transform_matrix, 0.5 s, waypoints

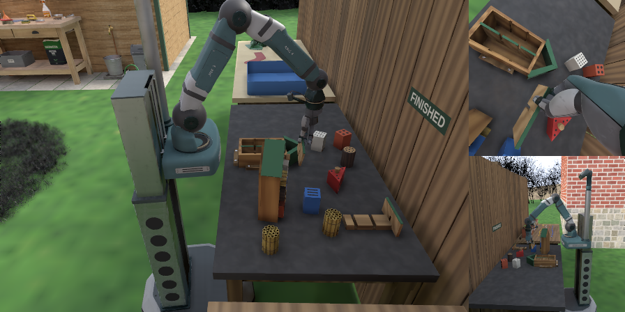R 485 34 993, -21 -55 -81, 34 74 -59, 0, tips 41 54 117, 21 48 122, 4 48 120. Base. Camera 141 -942 1599, 6 83 -55, 100 -9 -3
matrix: -0.917 0.338 -0.213 0.485 0.398 0.735 -0.549 0.034 -0.029 -0.588 -0.809 0.993; gripper: 0.000; thumb: 0.041 0.054 0.117; index: 0.021 0.048 0.122; middle: 0.004 0.048 0.120
base: 0.000 0.000 0.000

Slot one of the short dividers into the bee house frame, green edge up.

matrix: -0.936 0.276 -0.219 0.428 0.352 0.747 -0.564 0.154 0.008 -0.605 -0.797 0.983; thumb: 0.029 0.058 0.117; index: 0.021 0.043 0.119; middle: 0.005 0.048 0.120
